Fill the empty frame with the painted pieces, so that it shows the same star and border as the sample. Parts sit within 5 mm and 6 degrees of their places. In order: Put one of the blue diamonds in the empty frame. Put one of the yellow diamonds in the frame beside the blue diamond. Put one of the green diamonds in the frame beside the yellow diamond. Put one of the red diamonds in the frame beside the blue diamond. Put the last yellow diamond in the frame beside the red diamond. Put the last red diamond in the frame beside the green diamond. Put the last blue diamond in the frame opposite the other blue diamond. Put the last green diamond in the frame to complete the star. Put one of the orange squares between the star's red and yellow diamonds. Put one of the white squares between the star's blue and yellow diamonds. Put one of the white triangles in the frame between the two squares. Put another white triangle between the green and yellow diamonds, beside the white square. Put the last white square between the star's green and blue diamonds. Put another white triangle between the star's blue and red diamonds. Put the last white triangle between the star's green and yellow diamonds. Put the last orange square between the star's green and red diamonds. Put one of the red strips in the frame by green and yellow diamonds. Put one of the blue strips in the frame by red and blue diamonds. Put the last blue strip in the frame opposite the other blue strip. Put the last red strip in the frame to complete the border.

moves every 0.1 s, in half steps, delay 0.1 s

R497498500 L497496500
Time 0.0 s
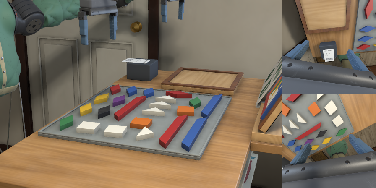C517 R467564576500600500438500422110e358527513 L530567715500600500438500421110e465548817

R496494498 L494500495500502500500
R495486494 L487506490500504500462
R492474486 L480516480500510500500
R488464479 L473526468500514500500
R485452468 L462538454500518500500
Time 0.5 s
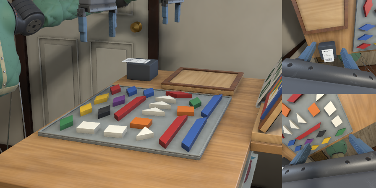C517 R466560573500600500438500422110e356525512 L527571710500600500433500426072e466548816

R482440461 L452550441500522500500
R481432459 L446558433500524500500
R482432461 L444560432499522498500
R484434459e483458508 L444562432499522498500
R483434458e477440513 L444562432498522501500
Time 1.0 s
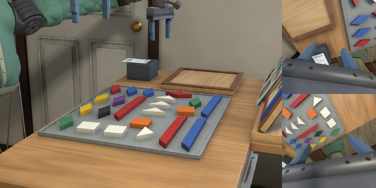C517 R463545563500600500438500422110e352521511 L515585695501600500421501439072e469546812

R481430456e479450512 L443560430498522501500
R481432459e486464508 L443560430500522500500e532462447
R483438462e485458514 L442562429500524500500e539462439
R485450468e488460514 L443560430498522501500e540466434
R487462477e497480510 L446562433498522501500e540472431
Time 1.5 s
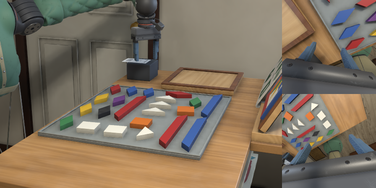C517 R459528552500600500438500422110e342504514 L499604674500600501409500459072e478536798

R492474486e506494505 L448558436500522500500e541474423
R495484491 L453552440500522500500e542492427
L463542453497520500500e534516443
R496496501 L472536471497516500500e526532462
L487524490500510500500e518532484
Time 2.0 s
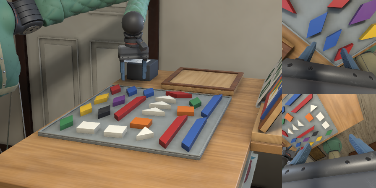C517 R458524549500600500438500422110e341503515 L489618661500600500403500476072e486535785

L494514499e511522489
L498504501
hold
hold
hold
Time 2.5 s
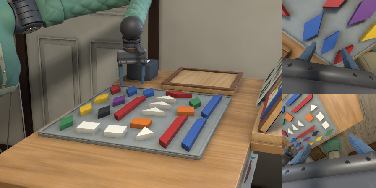C517 R458524550500600500438500422110e341503515 L489621660500600500402500479072e488539783

hold
hold
R494494502 L496494501
L496492501
R494496499
hold
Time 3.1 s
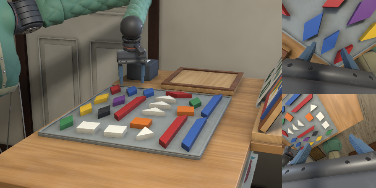C517 R458524550500600500438500422110e340503515 L488620660500600500402500479072e488539784

hold
L499512498500500500487
L499526498
L497530500
L497528500499502498500
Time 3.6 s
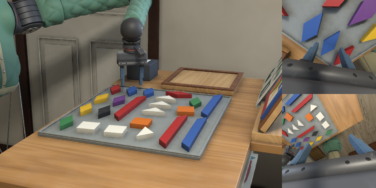C517 R458524550500600500438500422110e340503515 L489624660500600500402500479059e488541783

L497520500
L497512500
hold
L497500500
L498498501500500500472
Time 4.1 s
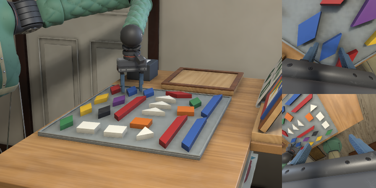C517 R458524550500600500438500422110e340503515 L489629660500600500402500480059e489542782

hold
hold
hold
hold
hold
L497488500
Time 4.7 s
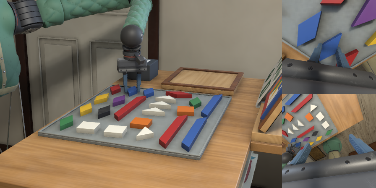C517 R458524550500600500438500422110e340503515 L489629660500600500402500480039e489542783

L497476500
L504458502500502500500e499486498
L515448509500504500500e494482505
L540446522500510500500
L564452537500514500500
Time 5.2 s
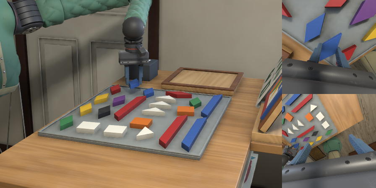C517 R457524550500600500438500422110e340503515 L493619662500600500401500484039e486540787

L581466546500518500500
L587480547502520499500e488508524
L590486547502520499500e493506513
L588488545502520499500e494506512
L587490547502520499500
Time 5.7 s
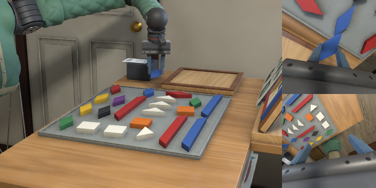C517 R458524550500600500438500422110e340503515 L517614675499600500400499502039e481544796

L591490549502520499500
L589490550499518498500
L591490549499520498500e502502499
L587490547500520497500e505494491
L584488543502520499500
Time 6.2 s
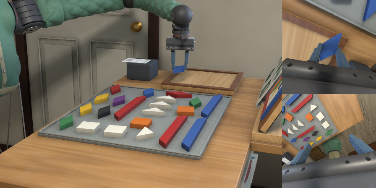C517 R458524550500600500438500422110e340503514 L542612688500600500402500520039e480546799

L569490537502518499500
L555492528502514499500
L537492522500510497500
L523494513499508498500
L509494508
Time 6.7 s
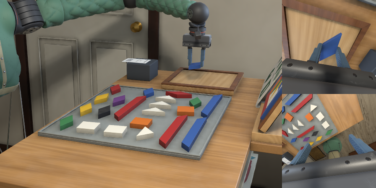C517 R458524550500600500438500422110e340503514 L556611696500600500405500532039e480546798

hold
L497496500
hold
hold
hold
L496496498
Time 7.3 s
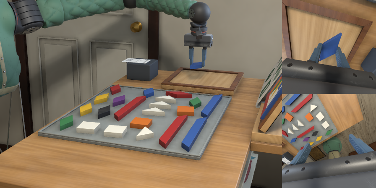C517 R458524550500600500438500422110e340503514 L556611696500600500405500533039e480546798

hold
hold
hold
L497506500
L497520500
L498532501e511500484
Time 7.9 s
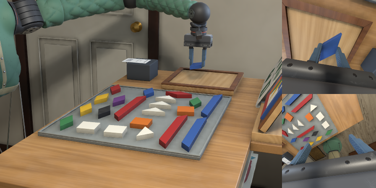C517 R458524550500600500438500422110e340503514 L556613695500600500405500533039e481547798

L498536501e512496480
L497534500e511502484
L497530500
L497526500
L498520501
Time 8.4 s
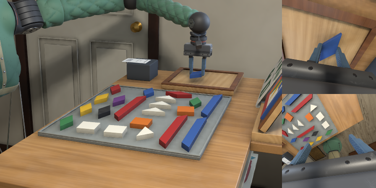C517 R458524550500600500438500422110e340503514 L556623696500600500405500533039e481548797

L498512501e510512487
L500506503e510514487
L500502503e509508488
L498500501500500500510
L497498500500500500508
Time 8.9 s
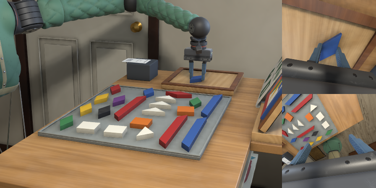C517 R458524550500600500438500422110e340503514 L557626696500600500405500533039e481551797

L497496500
hold
hold
hold
L497486500
L494474499
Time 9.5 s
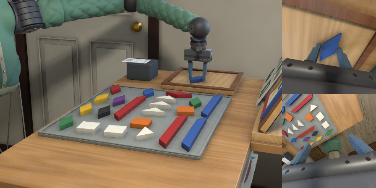C517 R458524550500600500438500422110e340503514 L557626696500600500405500533047e481551797

L483464491502502499500
L466460479502504499500
L441466463500506500500
L422476452498510501511
L413486446500512500500e511488481
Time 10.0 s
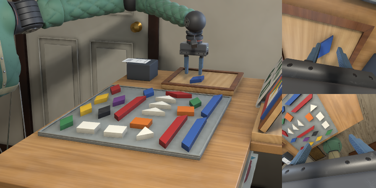C517 R458524550500600500438500422110e340503514 L550619692500600500406500535047e481550798

L412492445500512500500e513484477
L407494443500514500500
L407498443501514502500
L407498443500512503500
L407496443498512501500e523484457
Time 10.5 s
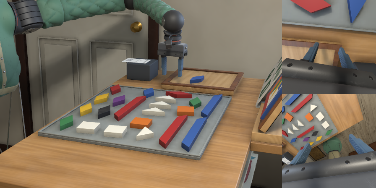C517 R458524550500600500438500422110e340503515 L524617675500600500412500547058e483547793

L407496443500512500500e522480460
L406496441500514500500e526482449
L407496443498514501500e525482448
L410496443498514501500
L407498443500514500500
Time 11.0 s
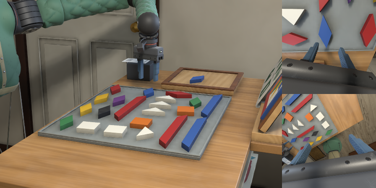C517 R458524550500600500438500422110e340503515 L500617659500600500418500557058e489542782

L410496443500512500500e529480430
L407496443498512501500e527474421
L407498443498512501500
L410500443500514500500
L414502448501514502500
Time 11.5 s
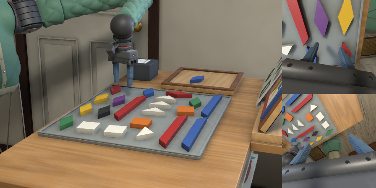C517 R458524550500600500438500422110e340502515 L476617644500600500426501567058e495536764

L430502456498512501500e518486425
L443506466498510501500
L460508478500508500500
L477510487
L491506495500502500500
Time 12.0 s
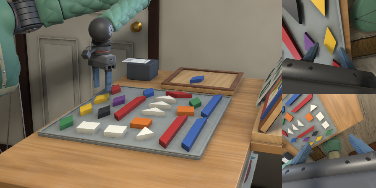C517 R458524550500600500438500422110e341502515 L461620634500600500432500574058e499534750

hold
hold
hold
L496510501
L496522501
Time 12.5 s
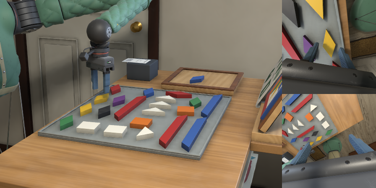C517 R457524550500600500438500422110e340502515 L460621634500600500433500574058e499534750

L497528500
L497526500
L497522500
L497512500
L497504500
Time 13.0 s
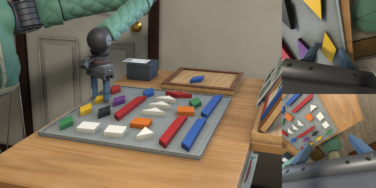C517 R458524550500600500438500422110e341502515 L460628634500600500433500574058e500538748

hold
L497498500
L497498500500500500473
hold
hold
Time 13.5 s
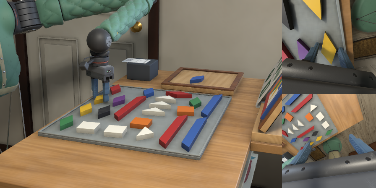C517 R458524550500600500438500422110e341502515 L460629634500600500433500574039e500538748

hold
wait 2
L497486500
L498474501
L505458506500504500500e495484509
L517448515500508500500e491482525
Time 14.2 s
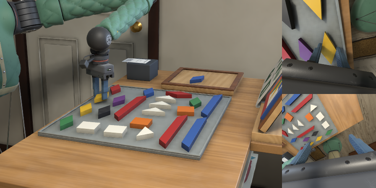C517 R458524550500600500438500422110e341502515 L460626634500600500433500574039e499536750

L540448532500514500500e486492551
L562458551500520500500e481504573
L575476564500524500500
L581488566502526499500
L584496569502528499500
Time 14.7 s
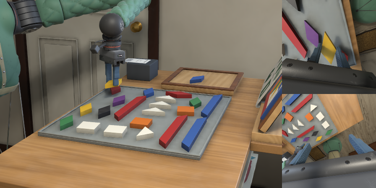C517 R458524550500600500438500422110e341502515 L475616646499600499447500584039e493538771

L585496568502528499500e475528572
L583496567502528499500e475524565
L581496566502528499500e476522554
L584496569500528500500e473520554
L585496568499528498500
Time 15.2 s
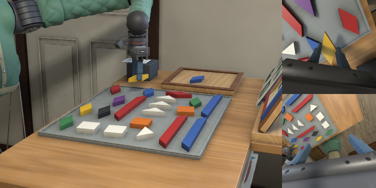C517 R457524550500600500438500422110e340502515 L496616663499600500468499595039e486544787

L585496568500528497500
L583496567502528499500
L581496566502528499500e486512524
L583496567502528499500e488512520
L581496566500528500500e489510516
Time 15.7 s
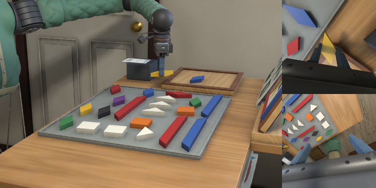C517 R458524550500600500438500422110e340503515 L522615683499600500496500600039e478551802

L583498567500528500500e493510511
L583496567500528497500e493506511
L576500562500528497500e496504505
L563506552500526500500
L548510539500522500500
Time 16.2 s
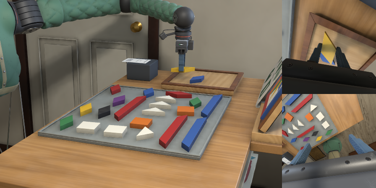C517 R458524550500600500438500422110e340503514 L542616700499600500520500598039e475553807

L531512524502516499500
L515512513500510497500
L504506505
L498500501500502500500
hold
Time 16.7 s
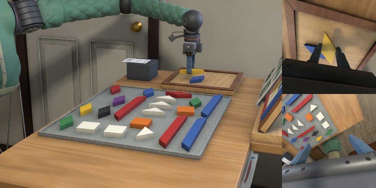C517 R458524550500600500438500422110e340503514 L550620706500600500533500595039e474554807

hold
L496506501
L497516502
L498518501
L500516500
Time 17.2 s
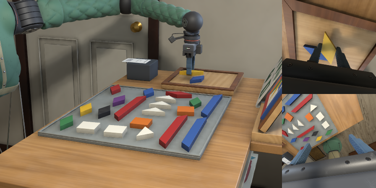C517 R458524550500600500438500422110e340503514 L550623706499600501533500594039e474555807

L500510497
L502506499
L500502500
L498500501500500500510
L497498500500500500508
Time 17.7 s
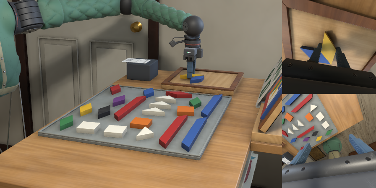C517 R458524550500600500438500422110e340503514 L551626706499600501533500594039e475555806

hold
hold
hold
hold
L497486500
L495474496
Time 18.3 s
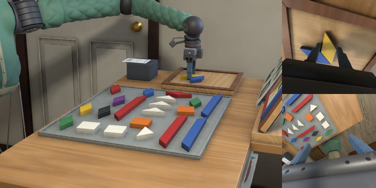C517 R458524550500600500438500422110e340503514 L551626706499600501533500594047e475555806

L485464484499498498500
L470460468499494498500e514482479
L450464445500488500500
L436476428500482500511
L429488418500478500500
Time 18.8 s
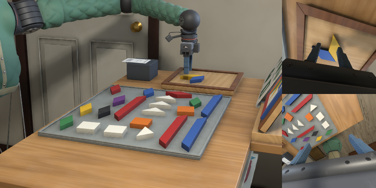C517 R457524550500600500438500422110e340503515 L545618699500600500528500596047e476553805

L424494412500476500500e534474449
L423496410500476500500
L425496414500476500500
L423498413500476500500
L425496416498476501500e536476432
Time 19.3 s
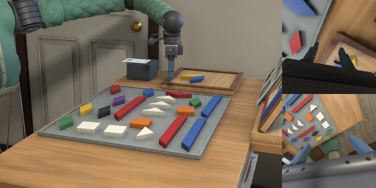C517 R458524550500600500438500422110e340503515 L524617673500600501505499600058e485547791

L424496415498476501500e537472423
L425496414500476500500e537474418
L425496414500476500500e537478413
L424496412498476501500e534476410
L423496413498476501500e532478404
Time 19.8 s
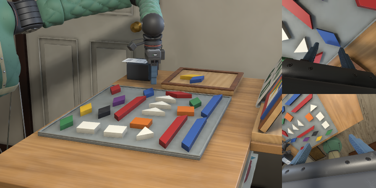C517 R458524550500600500438500422110e340502515 L505617650500600500482500598058e493539772

L424496415500476500500e530478401
L424496412499476498500e528480395
L425496414499476498500e523482393
L423496413498476501500e520484388
L425498414498476501500e515484389
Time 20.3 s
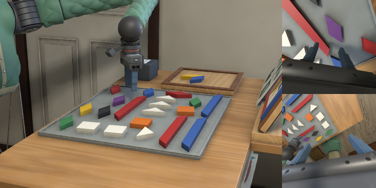C517 R458524550500600500438500422110e340502515 L485617626500600500460500592058e499533746

L427498415500476500500e513488389
L427496415500476500500e507490385
L424496415500476500500e502490382
L423496413500476500500e497492378
L425498414498476501500e491494381
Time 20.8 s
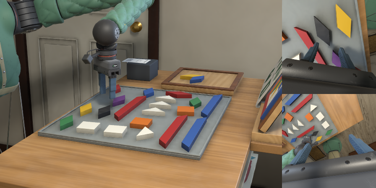C517 R458524550500600500438500422110e341502515 L465617603500600500441500580058e500528716

L425498414497476500500e486496384
L427498415499476498500e482500382
L432500421500476500500e480506389
L440504433498478501500e480508406
L452506448498480501500e482512425
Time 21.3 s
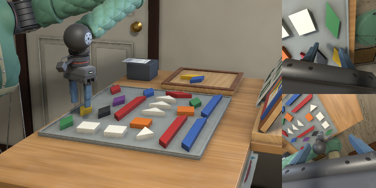C517 R457524549500600500438500422110e340502515 L446618580500600500424500565058e495525689

L470508468498486501500e489512450
L482510483499492498500e495512471
L492506496499496498500
hold
hold
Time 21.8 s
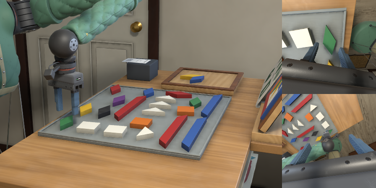C517 R457524549500600500438500422110e340502515 L440621574501600500418500557058e493525681

hold
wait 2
L502498503
hold
L501498504
hold
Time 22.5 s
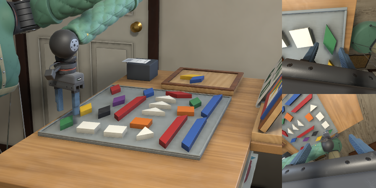C517 R457524549500600500438500422110e340502515 L441621574500600500418500558058e493526682

hold
hold
L497510500500498500500
L495522496
L498528497498498501500
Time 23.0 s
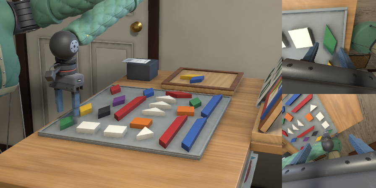C517 R457524549500600500438500422110e340502515 L440623574500600500418500557058e493527681

L499526498498498501500
L498520501
L498512501
L500504503
L500502503
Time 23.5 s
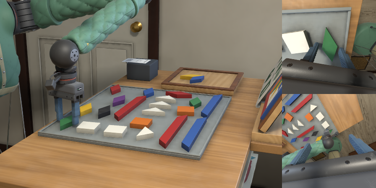C517 R457524549500600500438500422110e340502515 L440629573500600499417500556058e494531680

hold
hold
L498496501500500500473
hold
hold
hold
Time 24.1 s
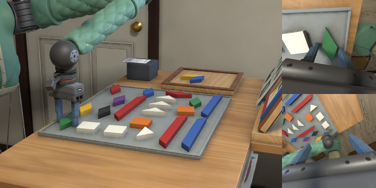C517 R457524549500600500438500422110e340502515 L440629573500600500417500556040e494531680

hold
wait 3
L500486503e497500492
L501474504e497492500
L505460509500498500500e500488510
L513450520500494500500e504486525
